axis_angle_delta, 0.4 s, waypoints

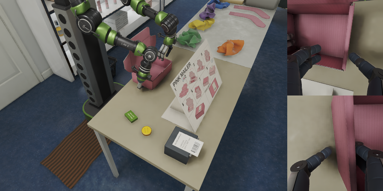R 447 -113 788, -19 25 -95, 7 97 24, 24, tips 0 -16 145, 12 25 147, -12 25 146. L 467 106 866, -16 -26 -95, 7 96 -27, 56, tips 0 37 146, 12 -36 146, -12 -36 147. Base. Camera 935 -807 1597, -40 56 -73, 84 54 -5

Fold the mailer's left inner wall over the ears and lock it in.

right position: -0.6 -0.2 5.5; rotation: -0.25 -0.96 -0.08 2.9; gripper: 2.2; thumb: 0.0 -0.4 0.0; index: 0.0 -0.6 0.0; middle: 0.0 -0.5 0.0
left gripper: 5.6; thumb: 0.0 0.0 0.0; index: 0.0 0.0 0.0; middle: 0.0 0.0 0.0
base: 0.0 0.0 0.0
